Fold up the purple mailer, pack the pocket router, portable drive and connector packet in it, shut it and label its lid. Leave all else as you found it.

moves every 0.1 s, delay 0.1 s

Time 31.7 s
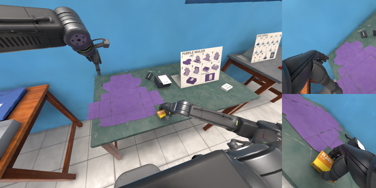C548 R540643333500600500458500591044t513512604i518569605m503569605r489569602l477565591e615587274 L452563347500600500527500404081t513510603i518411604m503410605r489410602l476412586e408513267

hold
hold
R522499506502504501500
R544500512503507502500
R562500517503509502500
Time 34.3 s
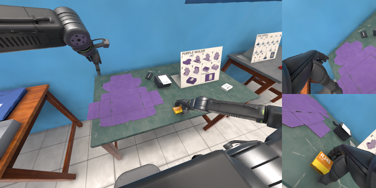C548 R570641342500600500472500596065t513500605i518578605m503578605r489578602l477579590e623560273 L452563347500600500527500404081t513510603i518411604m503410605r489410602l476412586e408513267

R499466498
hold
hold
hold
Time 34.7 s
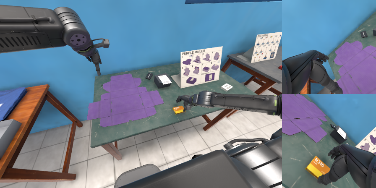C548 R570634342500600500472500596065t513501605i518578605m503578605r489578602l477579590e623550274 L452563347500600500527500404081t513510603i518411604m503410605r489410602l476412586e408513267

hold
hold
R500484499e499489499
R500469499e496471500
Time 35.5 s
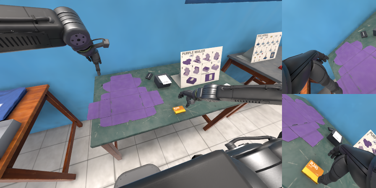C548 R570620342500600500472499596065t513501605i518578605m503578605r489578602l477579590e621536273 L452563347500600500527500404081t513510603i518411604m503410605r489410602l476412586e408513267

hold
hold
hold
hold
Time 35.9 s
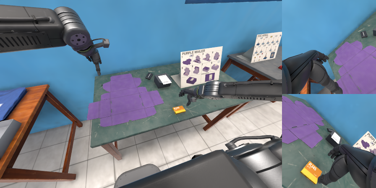C548 R570619342500600500472500596065t513501605i518578605m503578605r489578602l477579590e620534273 L452563347500600500527500404081t513510603i518411604m503410605r489410602l476412586e408513267

hold
hold
R499499498
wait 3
B504499500
B514498499
B526496499
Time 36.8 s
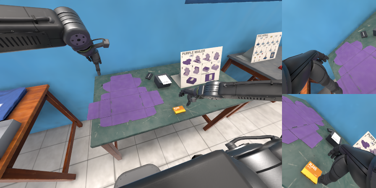C548 R570618342500600500472499596065t513501605i518578605m503578605r489578602l477579590e620534275 L452563348500600500527500404081t513510603i518411604m503410605r489410602l476412586e408513270

B532495499
B529495499
B518497499
hold
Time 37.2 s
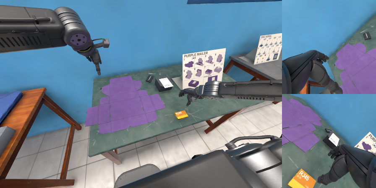C548 R570619341500600499472500596065t513501605i518578605m503578605r489578602l477579590e620534271 L452564347500600499527499404081t513510603i518411604m503410605r489410602l476412586e408513266

B501499500
B501499500
B502500500
B504500500
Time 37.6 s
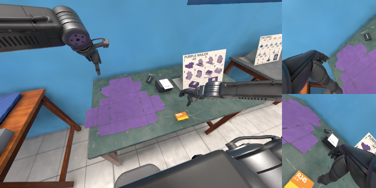C548 R570618343499600501471499596065t513501605i518578605m503578605r489578602l477579590e620534275 L452563347500600500527500404081t513510603i518411604m503410605r489410602l476412586e407513269

B505499500
B506499499
B506499499
B507499500
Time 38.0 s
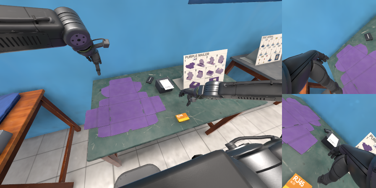C548 R570619342500600500472500596065t513501605i518578605m503578605r489578602l477579590e620534273 L452563347500600500527500404081t513510603i518411604m503410605r489410602l476412586e408513267

B508499500
B508499500
B509498499
B510498499
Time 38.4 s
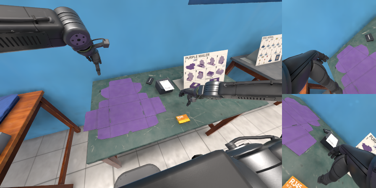C548 R570619342500600500472500596065t513501605i518578605m503578605r489578602l477579590e620534273 L452563347500600500527500404081t513510603i518411604m503410605r489410602l476412586e408513268

B510498500
B510498500
B510498500
B511498499
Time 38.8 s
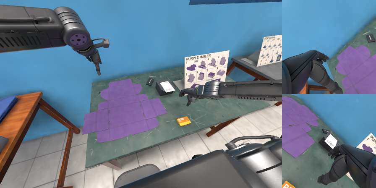C548 R570619342500600500472500596065t513501605i518578605m503578605r489578602l477579590e620534273 L452563347500600500527500404081t513510603i518411604m503410605r489410602l476412586e408513267

B511498499
B511499499
B511499500
B511498500
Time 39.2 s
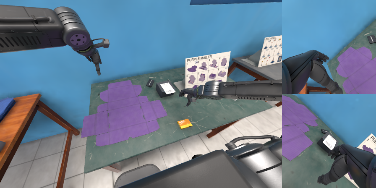C548 R570619342499600500472500596065t513501605i518578605m503578605r489578602l477579590e620534273 L452563347500600500527500404081t513510603i518411604m503410605r489410602l476412586e408513267

B511498500
B510498499
B510498499
B509498500
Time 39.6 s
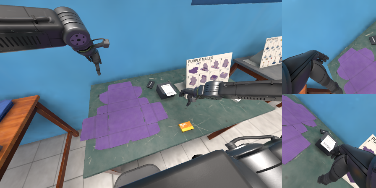C548 R570619342500600500472500596065t513501605i518578605m503578605r489578602l477579590e620534273 L452563347500600500527500404081t513510603i518411604m503410605r489410602l476412586e408513268

B509499500
B508499500
B508499499
B507499500
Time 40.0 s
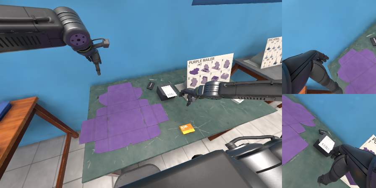C548 R570619342500600500472500596065t513501605i518578605m503578605r489578602l477579590e620534273 L452563347500600500527500404081t513510603i518411604m503410605r489410602l476412586e408513268

B506499500
B505499500
B504499499
B503499500
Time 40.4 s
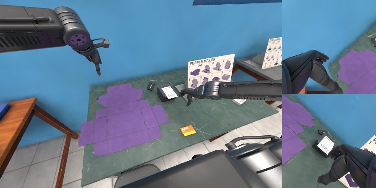C548 R570619342499600500472500596065t513501605i518578605m503578605r489578602l477579590e620534273 L452563347500600500527500404081t513510603i518411604m503410605r489410602l476412586e408513267

B502500500
B502500500
hold
hold
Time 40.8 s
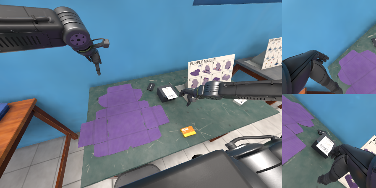C548 R570619342500600500472500596065t513501605i518578605m503578605r489578602l477579590e620534273 L452563347500600500527500404081t513510603i518411604m503410605r489410602l476412586e408513267

hold
hold
hold
hold
hold
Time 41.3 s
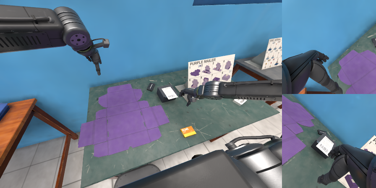C548 R570619342500600500472500596065t513501605i518578605m503578605r489578602l477579590e620534273 L452563347500600500527500404081t513510603i518411604m503410605r489410602l476412586e408513267

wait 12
R479506504507497502500t500505500i500495500m500495500r500494500l500495501 L491518491499500497500t500495501i500505501m500506500r500506500l500504502
R458513511513495503500t500511500i500489500m500489500r500488500l500489501 L482537483499499494500t500489501i500511501m500511500r500511500l500508504
R440516516518493505500t500511500i500488500m500488500r500488500l500489501 L474553477498499491500i500512501m500512500r500512500l500508504
R435515519520492506500t499511500i500488500m500488500r500488500l500488500 L471559475498499490500t500494501i500504501m500499500r500506500l500504502e463529483
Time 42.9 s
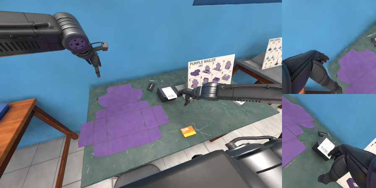C548 R560622345497599510467489594047t513509605i518569605m503569606r489569602l477569592e623551274 L448572344505600499528498404069t513501605i518421606m503420605r490420602l476419589e401517265

R433516520520492507500t500510500i500490500m500495500r500495500l500494500 L470560474498499490500t500489501i500505501m500502500r500505500l501505502e465531482
R434520519519491507500t500508500i500495500m500494500r500495500l500495500 L471560473498499490500t500498500i500501500m500503500r500502500e467532480
R434525519518491507500t500503500i500496500m500496500r500496500 L471560473497499490500t500498499i500501499m500505500r500503500e468535479
R436529518516490508500i500499500m500499500l500498500 L471560473497499489500t500501499i500500499m500505500r500502500e470536477
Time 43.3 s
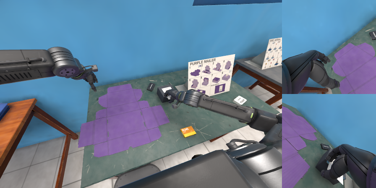C548 R542627351488596527461471587031t513518605i518560605m503562606r489562602l477562592e615587275 L440589337514599497528493404060t513495605i518424606m503422605r490424602l477423591e390527259

R444533516514491508500t500505499i500495499m500498499 L471560473497499490500t500501500i500499500m500501500e473537477
R455536513511492507500t500502500i500499500m500499500 L471559473498500490500t500485499i500507500m500505499e474541474
R472532507508494504500t500506499i500497500m500497500 L472559473498500490500t500499500i500502500m500501500e475544471
R485526502t500499500i500502500m500499500 L471559473498499490500t500492500i500503500m500502500e479542471
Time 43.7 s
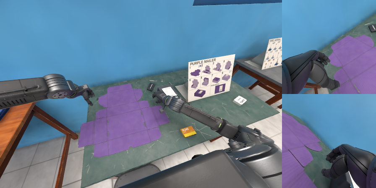C548 R525638357478590538456456578025t513521604i518558605m503559605r489559602l477561592e603604275 L431608329526597494528487405052t513491605i518426606m503426605r490425602l477423591e382540250

R495521499i500501500 L472560473498499490500t500507500i500498500m500499501e483540472
R499518498 L473560475498499490500e487539475
L477557478498499491500
R500506499 L481552482498499493500
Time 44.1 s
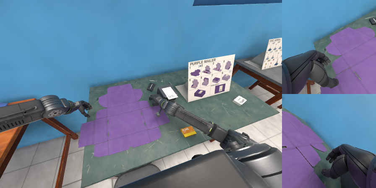C548 R522645358476588541455453576025t513520604i518559605m503558605r489559602l477561592e600608273 L422630320538592492526481405057t513495605i518426606m503425606r490425602l477423591e377553242

L488541488
L494530493
L498521497
L500517499
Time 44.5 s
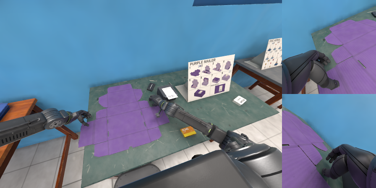C548 R522645358476588541455453576024t512521604i518559605m503558605r489559602l477561592e600608274 L419641317541591491526479406057t513495604i518426606m503425606r490425602l477424591e377559242

Rt500497501
hold
hold
Rt501496501 L501502499
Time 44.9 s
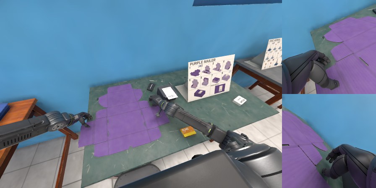C548 R522645358476588540455453576024t512522604i518559605m503558605r489559602l477561592e600608274 L419644318541591492526480406057t513495604i518426606m503425606r490426602l477423591e377560243

hold
Rt501495501
Lr499499501 B497500500
Lr499498501 B487499501
Rt501494502 B473498502
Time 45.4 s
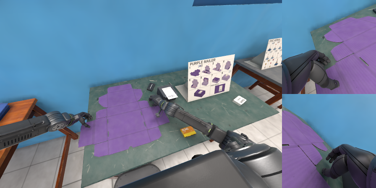C548 R522645358476588540455453576023t512523604i518559605m503558605r489559602l477561592e600608272 L419644317541591492526480406058t513495604i518426606m503425606r490425602l477423591e378560241

Rt501491502 B460498502
Rt501488502 Lr498506501 B449497503
Rt500487502 Lr497507501 B442497504
Rt500488501 Lm500501499r497507501 B438496504
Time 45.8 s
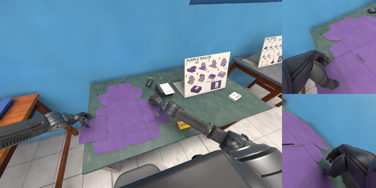C548 R522645358476588541455453576023t513522605i518559605m503558605r489559602l477561592e600608273 L419644317540591492526480405058t513496604i518426606m503425606r490422602l477424591e377560242

R501502500t500489501 Lr498506501 B438496504
Rt500489501 B442496504
Rt500489501 Lr499505501 B449497503
Rt500489501 B459498502
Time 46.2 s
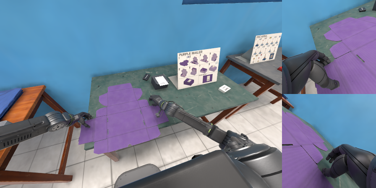C548 R522645359476588541455453576025t513521605i518559605m503558605r489559602l477561592e599608275 L419644318540591492526480406057t513496604i518426606m503426605r489426602l477424591e377560244

Rt500488501 Lr499503500 B471499502
B486499501
hold
hold
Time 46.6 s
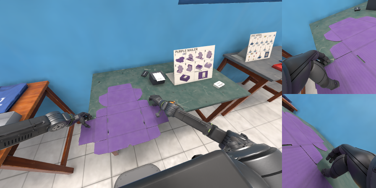C548 R522645359476588541455453576027t513519605i518559605m503558605r489559602l477561592e599608275 L419644318541591492526480406057t513496604i518426606m503426605r489429602l477424591e377560244

Rt500491500 L500502501r500498500
hold
Rt499493500 Lr500494501
Rt499494500 Lr500493501
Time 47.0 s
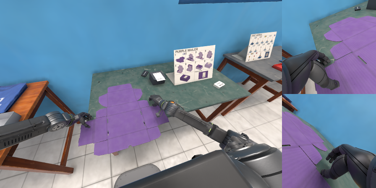C548 R522645358476588540455453576029t513517604i518559605m503558605r489559602l477561592e600608275 L419644318541591492526480406057t513496604i518426606m503426605r489431602l477424591e377560243

Lr500492501
Rt499495501 Lr500491500
Lr500490500
Rt498496501 Lr500490500
Lr499490500
Rt498496501
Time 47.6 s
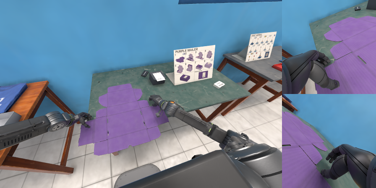C548 R522645358476588540455453576028t513518605i518559605m503558605r489559602l477561592e600608275 L419644318541591492526480406057t513496604i518426606m503426605r490426602l477424591e377560243

Lr499491500
R499496500500500500500t499501500i500496500m500496500r500496500l500496500 L499497504499499498500t500496500i500502500m500504500r499500500l500504501
R496481498500499500500t499505500i500495500m500495500r500495500l500495500 L496487514496496493500i500503500r499503500
R491470492500497501500t500506500r500495500l500495500 L493479523493492487500t500496500e503497509
R484472474501494502500t500506500i500495500m500495500r500495500l500495500 L493478525492489483500i500499500m500500501
R477484456501490503500t500506500i500495500m500495500r500495500l500495500 L494483522492488481500t500493500i500502500m500502500r500502500
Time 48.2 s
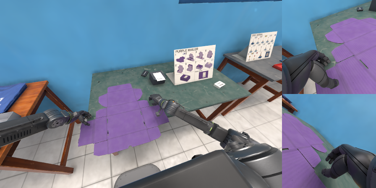C548 R521639356475588540454453575019t512522605i518554605m503554605r489554602l476556592e602605274 L418641321548587490529473408051t513492604i518428606m503430605r489428602l477427592e378559244

R472495444501488504500t500506500i500495500m500495500r500495500l500495500 L494490521492487481500t500499500m500501500
R470500441500487504500t500506500i500495500m500495500r500495500l500495500 L494494522492486481500t500495500m500502500
R469502440500487504500t500506500i500495500m500495500r500495500l501495500 L494496523492486481500t500503500m500499500
R469503440500487504500t500506500i500495500m500495500r500495500l501495500 L495496523493486480500
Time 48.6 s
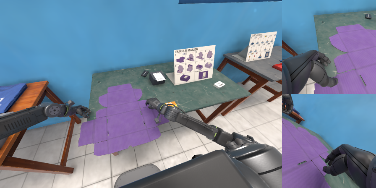C548 R512637340468587537446451569007t513529605i518548605m503548605r489549602l476550592e603607268 L416637329567574490535457416046t513488605i518430606m504431605r489430602l477427592e379563248

R469503439500487504500t500506500i500494500m500495500r500495500l500495500 L495496523493486480500m500499500
R469503439500487505500i500496500m500498500r500496500l500496500 L495497522493486481500
R469504439500487505500t501507497i500496498m500498499 L495497522492486481500
R469505441500488504500t501513495i499492497m501496498 L495497522492486481500
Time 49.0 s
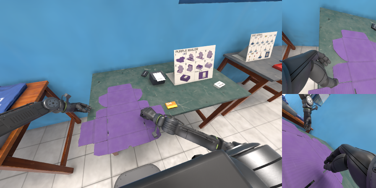C548 R501638320459585532440448561000t513534605i518544606m503543605r489543602l477544592e602611260 L415636337582557496536443426049t513491605i518430606m503430605r489430602l477427592e382568252

R468509445500491503500t502518493i499490496m501494498e486517477 L495497523492486481500
R467513450500494502500t501507498i499495499m500497500 L495498522492486481500
R466518455t501503499i499496499m500499500 L495497522492485482500
R469520462500498501500t500502499i499497499 L496497522492485482500
